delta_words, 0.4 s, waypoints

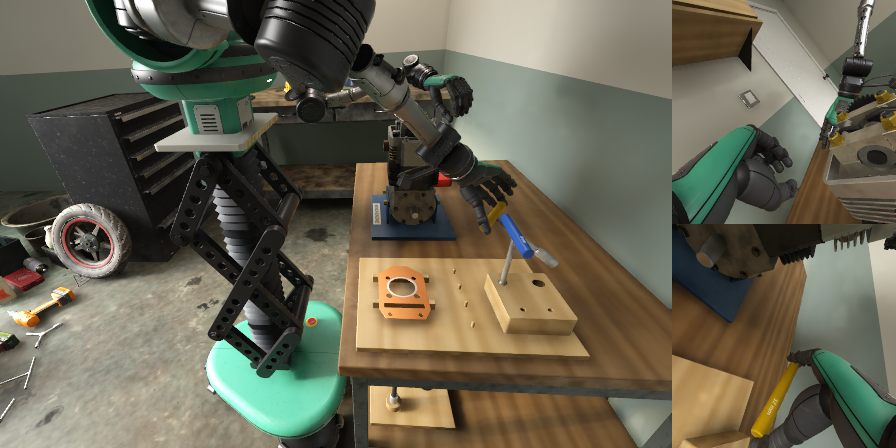R 314 346 583, 52 77 -36, 50 7 86, 96, tips 24 -11 121, 22 118 119, 4 118 125, -15 130 111, -33 115 94. L 302 201 878, 27 81 -52, -35 59 73, 16, tips 15 -31 124, 21 -62 125, 4 -62 125, -12 -63 122, -28 -65 109. Base. Camera 1242, -3 51 86, 100 6 0

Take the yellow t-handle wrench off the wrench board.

R left 2 up 37 away 16 tipnear 8 ccw 2 tipright 11t498510503i500500500m501489503r500500501l499500500 L right 0 open 1t500500500i500500500m500500500r500500500l500500500 B500500500
